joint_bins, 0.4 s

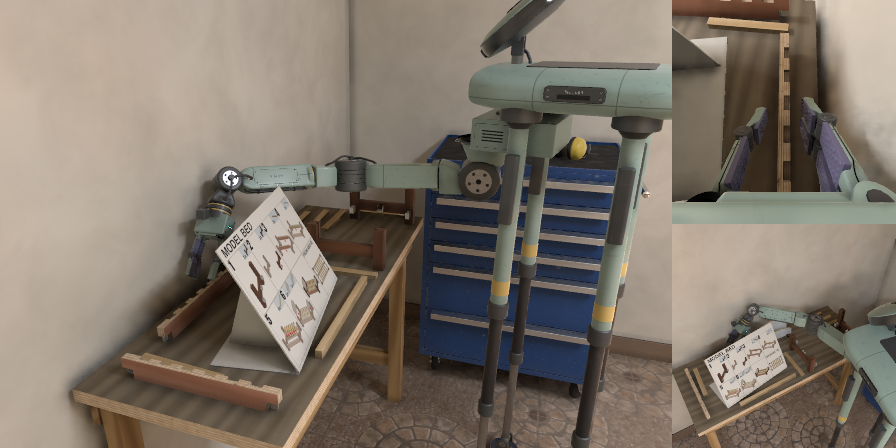R joints -16 87 -80 48 -69 66 -49, 712 589 92, -19 63 -75, 96 28 0, 42. Torso joints 619. Base. Camera -215 1373 660, 52 -77 -36, -83 -55 -2

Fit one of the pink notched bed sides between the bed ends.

124 119 125 125 124 119 123 88 128 128 128 128
